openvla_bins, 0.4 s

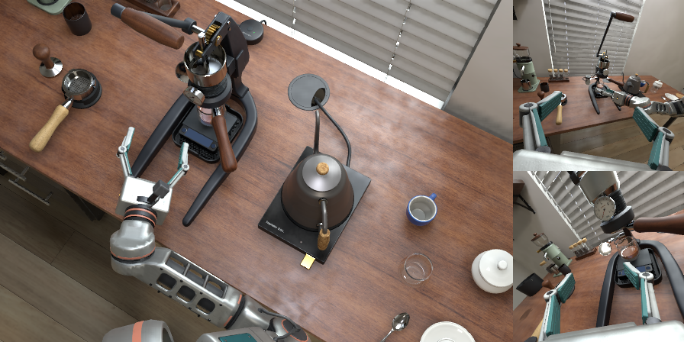R -212 -61 1359, 8 -81 58, 93 27 24, 106. L -527 41 1093, 75 -45 49, 62 75 -25, 144. Camera 1349, -2 -38 -92

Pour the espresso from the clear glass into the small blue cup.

139 124 145 101 164 166 187 128 128 128 128 128 128 255
